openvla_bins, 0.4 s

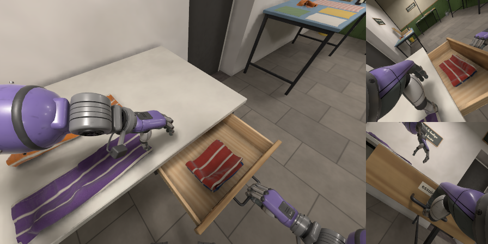R 251 277 534, -40 11 91, -50 -85 -12, 0, tips 15 44 122, 17 53 124, 4 52 123, -12 55 122. L -78 56 460, 4 59 80, -76 54 -36, 73, tips 15 -3 124, 21 -91 125, 4 -91 125, -13 -91 122. Base. Head 0 52. Camera 1280, 0 -62 -79

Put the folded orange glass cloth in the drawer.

128 128 128 128 128 128 0 128 128 128 128 128 129 128 128 128 128 129 129 64 108 136 125 127 129 206 128 129 128 128 127 128 129 127 128 128 126 128 128 128 128 128 128
